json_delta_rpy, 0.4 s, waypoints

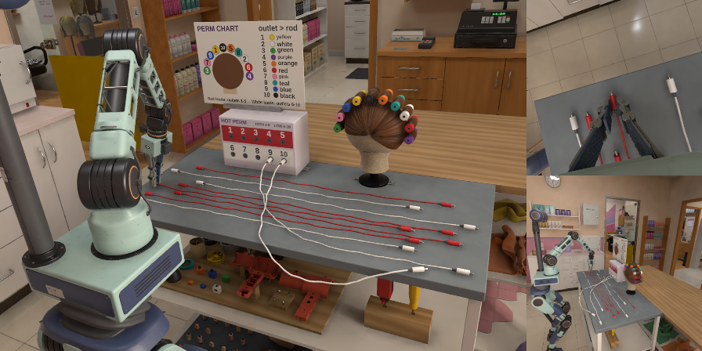R 505 324 28, -1 26 -96, 100 -2 -1, 12. Base. Camera -585 -711 702, 79 43 -43, 45 -89 -8

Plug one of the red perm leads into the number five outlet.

{"arm": {"position": {"x": 11.6, "y": -41.1, "z": 58.6}, "rotation": {"roll": 0.1, "pitch": -0.2, "yaw": -13.7}, "grip": 0.00}, "base": {"forward": 0.0, "left": -0.2, "turn_left": 0.0}}
